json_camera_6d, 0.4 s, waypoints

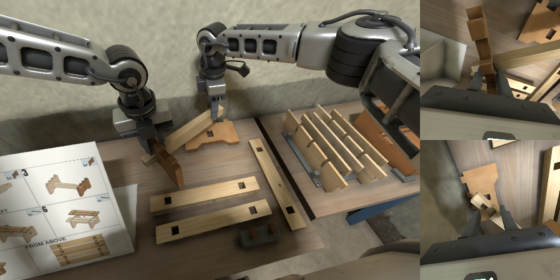R 8 -99 580, 0 65 76, 20 74 -64, 43. L -141 15 461, 1 64 77, 94 -27 21, 28. Base. Head -12 50. Camera 535, 0 -64 -77
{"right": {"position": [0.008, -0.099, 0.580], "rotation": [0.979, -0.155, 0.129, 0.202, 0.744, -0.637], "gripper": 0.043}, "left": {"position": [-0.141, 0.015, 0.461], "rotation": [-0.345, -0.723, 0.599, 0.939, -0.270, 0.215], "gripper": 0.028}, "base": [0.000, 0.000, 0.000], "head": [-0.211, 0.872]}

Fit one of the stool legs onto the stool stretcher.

{"right": {"position": [0.008, -0.101, 0.581], "rotation": [0.980, -0.152, 0.127, 0.198, 0.750, -0.631], "gripper": 0.042}, "left": {"position": [-0.139, 0.016, 0.460], "rotation": [-0.352, -0.713, 0.607, 0.936, -0.278, 0.217], "gripper": 0.000}, "base": [0.000, 0.000, 0.000], "head": [-0.211, 0.871]}
